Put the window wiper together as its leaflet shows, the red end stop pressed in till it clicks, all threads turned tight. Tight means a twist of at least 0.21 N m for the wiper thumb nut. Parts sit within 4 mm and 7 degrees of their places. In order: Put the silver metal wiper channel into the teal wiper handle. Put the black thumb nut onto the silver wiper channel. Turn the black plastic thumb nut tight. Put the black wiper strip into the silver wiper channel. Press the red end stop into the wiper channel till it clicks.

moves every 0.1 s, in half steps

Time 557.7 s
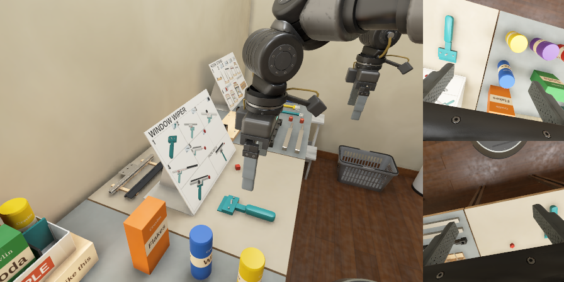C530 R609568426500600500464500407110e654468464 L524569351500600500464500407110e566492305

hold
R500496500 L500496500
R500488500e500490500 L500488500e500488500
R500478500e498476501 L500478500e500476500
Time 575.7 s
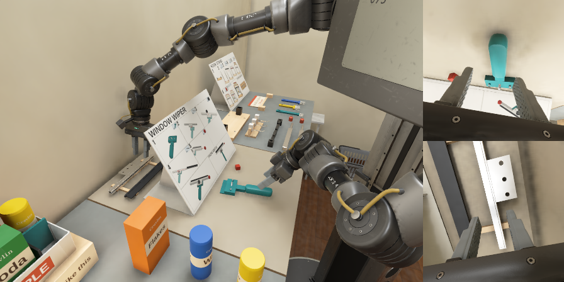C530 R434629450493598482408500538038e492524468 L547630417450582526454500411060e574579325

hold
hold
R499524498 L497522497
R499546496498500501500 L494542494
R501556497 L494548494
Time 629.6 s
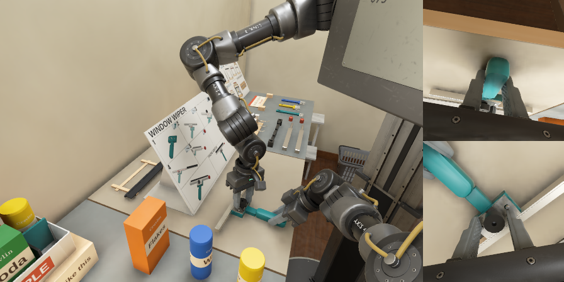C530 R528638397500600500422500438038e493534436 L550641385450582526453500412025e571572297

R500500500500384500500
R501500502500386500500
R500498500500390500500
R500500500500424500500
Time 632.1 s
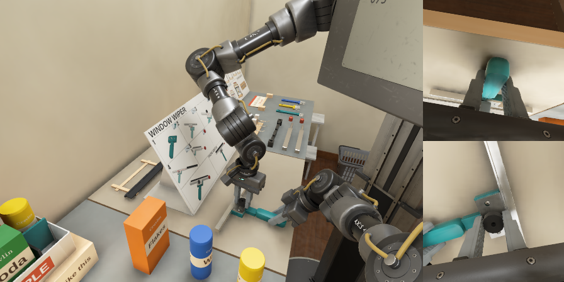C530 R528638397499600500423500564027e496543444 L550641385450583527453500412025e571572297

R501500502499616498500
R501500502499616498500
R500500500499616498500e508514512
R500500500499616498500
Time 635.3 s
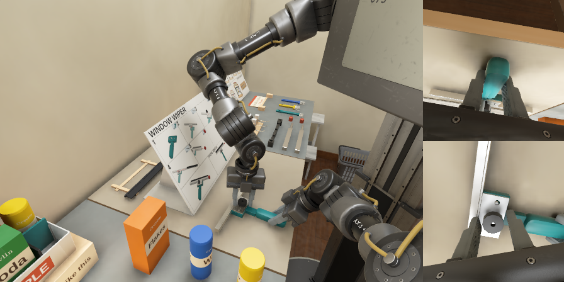C530 R528638397500600500600500505038e497545445 L550641385450583526453500412025e570572297

R498500501501388502500
R500500500501388502500
R500500500500388500500e490480484
R502500499500390500500
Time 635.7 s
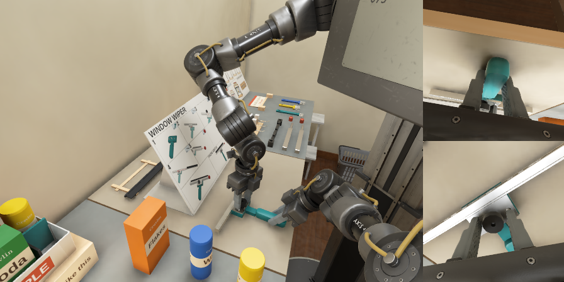C530 R528638397500600500574500568038e495541442 L550641385450582526453500412025e570572297

R500500500500390500500
R501500502500390500500e492478482
R500498500500388500500
R502498499500388500500
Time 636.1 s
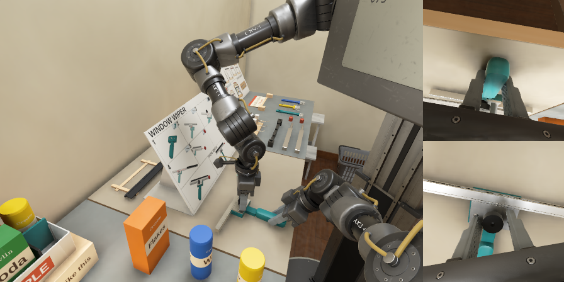C530 R528638397500600500495500600038e493537438 L550641385450583526453500412025e570572297

R500500500500386500500
R500500500498388501500e499496498
R500500500498388501500
R500500500501388502500e499500498
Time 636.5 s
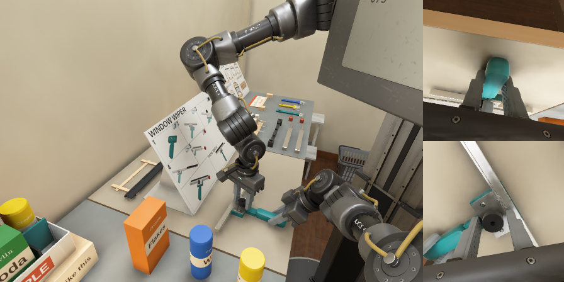C530 R528638398500600500426500567038e493535437 L550641385450583526453500412025e570572297

R500500500501390502500e501502497
R502500499500388500500
R500498500500390500500e500502506
R500498500500390500500
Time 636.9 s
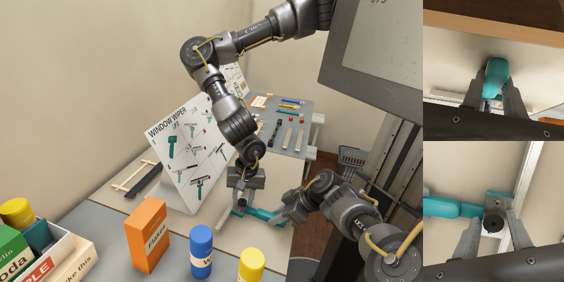C530 R528638397500600500400500495038e493535436 L550641385450582527453500412025e571572297

R501500502500388500500e501502502
R499500498498388501500e501500497
R500500500500388500500
R500500500501388502500e501502502
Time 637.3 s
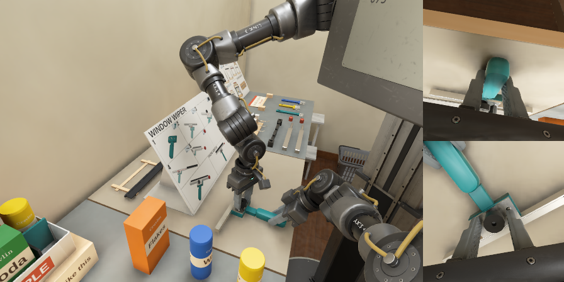C530 R528638397500600500433500426038e493534436 L550641385450583526453500412025e570572297

R500500500501388502500
R501502502500416500500
R499500498500458500500
R500500500
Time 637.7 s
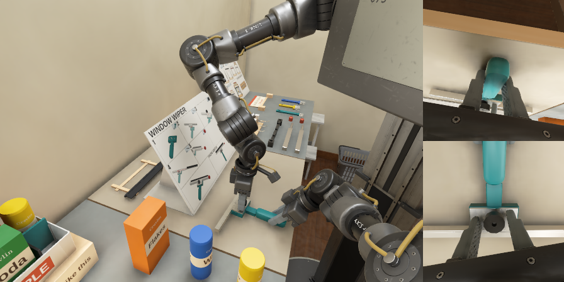C530 R528638397500600500475500403038e493534435 L550641385450583526453500412025e571572297

R500498500500500500462
hold
hold
hold
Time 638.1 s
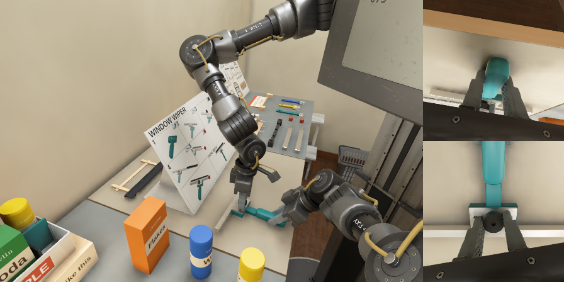C530 R528638397500600500475500403027e492534435 L550641385450583527453500412025e571572297

hold
hold
hold
R500500500500526500500
R500500500500566500500
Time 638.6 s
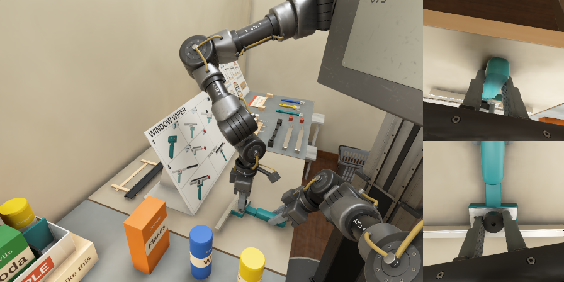C530 R528638397500600500469500405027e493534435 L550641385450583527453500412025e571572297

R500500500500596500500
R501500502500606500500
R501500502499606498500
R500500500499606498500
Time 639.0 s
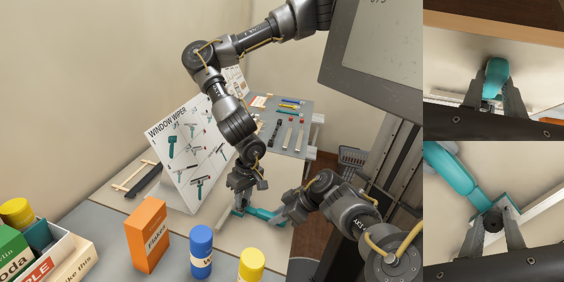C530 R528638397500600500415500447027e494538440 L550641385450583527453500412025e571572297

R500500500500606500500
R500500500500606500500
R500500500500606500500
R500500500500608500500e508516510
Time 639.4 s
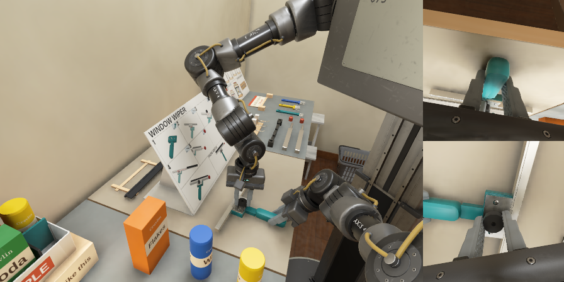C530 R528638397500600500402500519027e496542443 L550641385450583527453500412025e571572297

R500500500500608500500
R500500500500606500500
R500500500499606498500
R500500500499608498500
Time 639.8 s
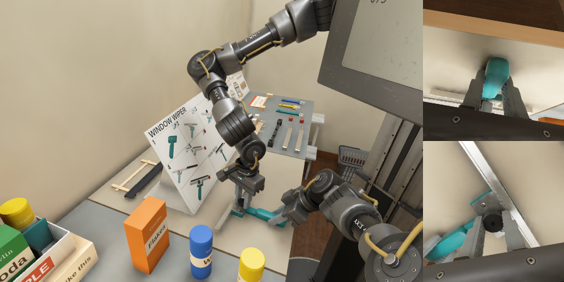C530 R528638397499600500434500575026e498546446 L550641385450583527453500412025e571572297

R500500500499608498500
R500500500499606498500e508512510
R500500500499606498500e498496501
R500500500499606498500e496494501
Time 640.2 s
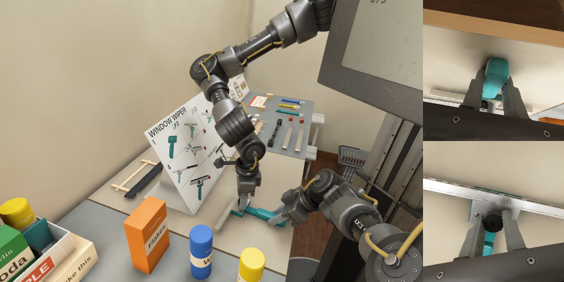C530 R528638397500600500513500599026e499548447 L550641385450583526453500412025e571572297

R500500500497606499500
R500500500498608501500e499498503
R500500500500592500500
R500500500500566500500e496496501
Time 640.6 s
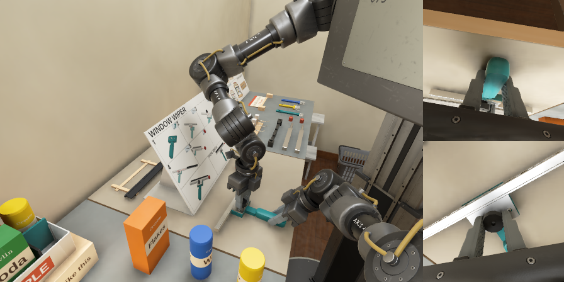C530 R528638397500600500575500566026e499548447 L550641385450582526453500412025e570572298

R500500500500548500500
R500500500498542501500
R501500502498542501500
R501500502500542500500e499500504
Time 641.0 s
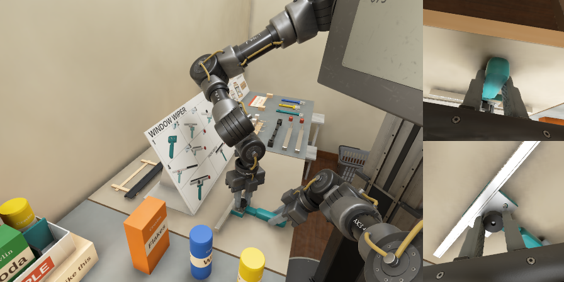C530 R528638397500600500592500539026e500549447 L550641385450582527453500412025e570572298

R500500500500542500500e492488494
R500500500500542500500
R500500500500542500500
R500500500500542500500e501504504
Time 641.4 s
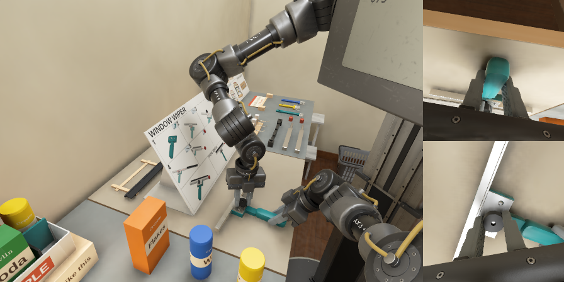C530 R528638397500600500600500510026e499548447 L550641385450582527453500412025e570572297

R500500500500542500500
R500500500500544500500
R500500500500536500500
R500500500500526500500
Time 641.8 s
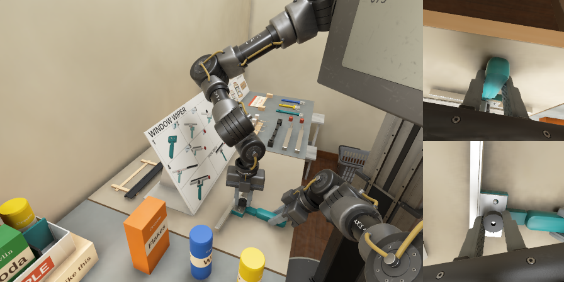C530 R528638397500600500598500482026e500549447 L550641385450582527453500412025e570572297

R500500500500500500500 L500500500500500500500
hold
R500500500500492500500
hold
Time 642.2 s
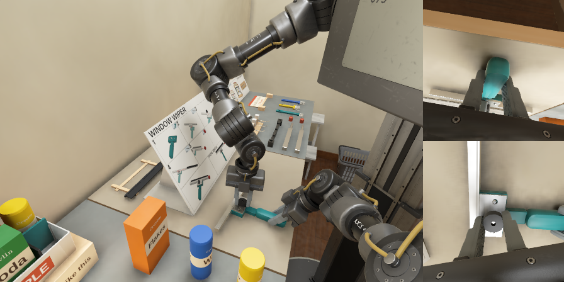C530 R528638397500600500598500481026e500549448 L550641385450582527453500412025e570572297

hold
hold
R501500502500498500520
hold
hold
